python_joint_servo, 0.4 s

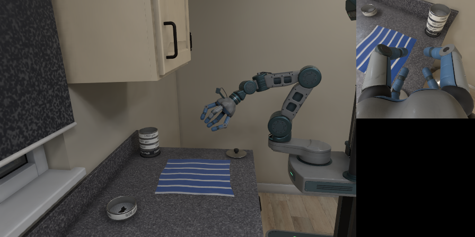R joints 18 -7 -33 141 -33 22 122, 567 56 166, 71 37 -59, -3 -83 -56, 58, tips 0 -38 158, 39 0 158, 0 39 158, -40 0 158. Torso joints 533. Base. Camera 415 1273 572, 23 -93 -29, -97 -23 -6
arm.servo_j([0.314, -0.118, -0.583, 2.456, -0.578, 0.386, 2.129])
arm.gripper.move(0.058)
arm.move_thumb(0.000, -0.038, 0.158)
arm.move_index(0.039, 0.000, 0.158)
arm.move_middle(0.000, 0.039, 0.158)
arm.move_ring(-0.040, 0.000, 0.158)
torso.move(0.533)
base.move(0.000, 0.000, 0.000)

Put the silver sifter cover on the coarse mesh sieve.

arm.servo_j([0.634, -0.489, -0.648, 2.557, -0.640, 0.392, 2.092])
arm.gripper.move(0.054)
arm.move_thumb(0.000, -0.037, 0.158)
arm.move_index(0.036, 0.000, 0.158)
arm.move_middle(0.000, 0.037, 0.157)
arm.move_ring(-0.037, 0.000, 0.158)
